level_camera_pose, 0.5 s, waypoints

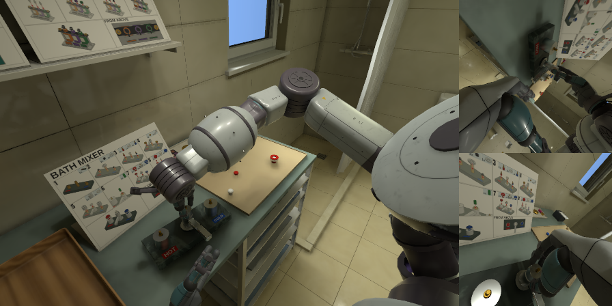R -156 581 540, 0 100 0, 3 -1 100, 32, tips 14 30 153, 35 78 154, 9 86 155. L -59 532 335, 51 -52 68, 4 -78 -63, 119, tips 21 14 152, 30 -130 154, 6 -130 154. Base. Camera 1504, -1 56 83, 100 1 0
R461645385500600500503499600032t500500500i500500500m500500500 L485633334551448568504422437119t500500500i500500500m500500500 B500500500

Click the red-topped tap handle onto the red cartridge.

R470630394501600500488500599053t506492500i499516500m500510500
